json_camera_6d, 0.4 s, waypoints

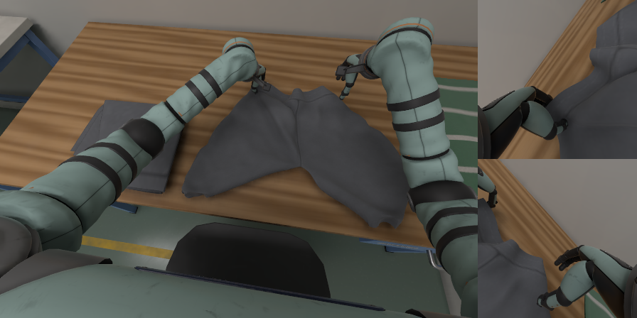R 283 -201 530, 2 42 91, 16 -90 41, 57, tips 12 5 105, 18 74 105, 3 74 106. L 60 -233 646, 3 42 91, -44 82 -37, 9, tips 14 -32 102, 17 -51 104, 3 -54 104. Base. Head 8 55. Camera 1302, -3 -42 -91
{"right": {"position": [0.283, -0.201, 0.530], "rotation": [-0.987, -0.133, 0.086, 0.156, -0.899, 0.409], "gripper": 0.057, "thumb": [0.012, 0.005, 0.105], "index": [0.018, 0.074, 0.105], "middle": [0.003, 0.074, 0.106]}, "left": {"position": [0.060, -0.233, 0.646], "rotation": [0.897, 0.390, -0.207, -0.441, 0.819, -0.367], "gripper": 0.009, "thumb": [0.014, -0.032, 0.102], "index": [0.017, -0.051, 0.104], "middle": [0.003, -0.054, 0.104]}, "base": [0.000, 0.000, 0.000], "head": [0.140, 0.962]}

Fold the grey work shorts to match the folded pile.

{"right": {"position": [0.283, -0.201, 0.531], "rotation": [-0.987, -0.133, 0.086, 0.156, -0.898, 0.410], "gripper": 0.057, "thumb": [0.012, 0.005, 0.105], "index": [0.018, 0.074, 0.105], "middle": [0.003, 0.074, 0.106]}, "left": {"position": [0.060, -0.232, 0.648], "rotation": [0.897, 0.390, -0.207, -0.440, 0.820, -0.366], "gripper": 0.034, "thumb": [0.012, -0.015, 0.104], "index": [0.017, -0.063, 0.105], "middle": [0.003, -0.063, 0.105]}, "base": [0.000, 0.000, 0.000], "head": [0.141, 0.961]}
